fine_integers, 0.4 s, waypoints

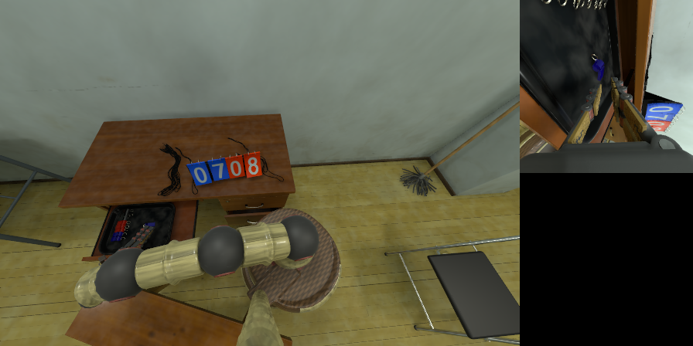R 515 468 45, 58 -69 -44, 27 -34 90, 21. Base. Camera 28 158 937, 39 -32 -86, -63 -78 1
51461,46843,4525,19305,6913,4414,2114,0,0,0

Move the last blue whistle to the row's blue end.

51937,47051,6688,22725,2429,6242,4150,6,-1,2
